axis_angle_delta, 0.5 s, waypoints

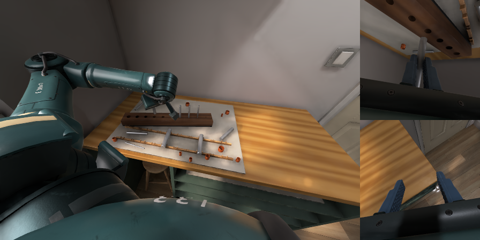R 471 -351 233, 64 -1 -77, 0 -100 1, 60. L 391 388 115, 29 64 -71, -92 40 -2, 13. Base. Head 35 42. Camera 98 48 416, 61 42 -67, 57 -82 0

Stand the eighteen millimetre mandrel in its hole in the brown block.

right position: 0.0 0.0 0.0
left position: -0.5 0.1 -1.1; rotation: 0.57 0.68 -0.46 0.6; gripper: 0.0
base: 0.0 0.0 0.0
